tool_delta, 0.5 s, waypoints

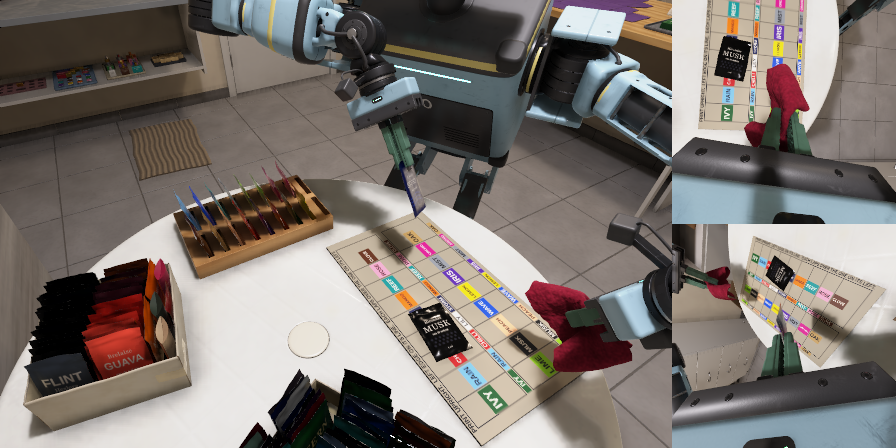R 113 375 584, 35 79 -50, -82 52 24, 3. L 321 441 319, -17 87 47, 93 -1 36, 11. Base. Camera 570, 0 66 75, 100 0 0

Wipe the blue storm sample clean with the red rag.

R501418607540509555501 L500499500500501500497 B500500500
